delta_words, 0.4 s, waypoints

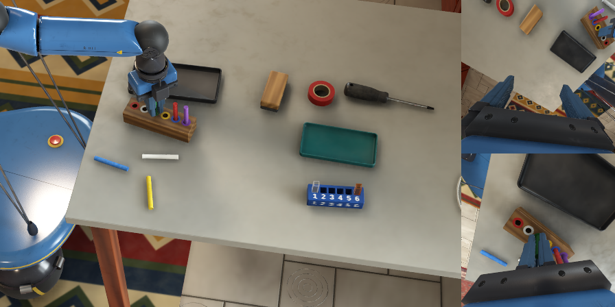R -118 1369 1045, 0 100 0, 87 0 50, 9. L 52 1153 1267, 2 100 -1, -96 1 -28, 94. Camera 1424, 3 83 56, 100 -4 0

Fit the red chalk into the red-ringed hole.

R down 2 tipaway 0 open 25 L right 0
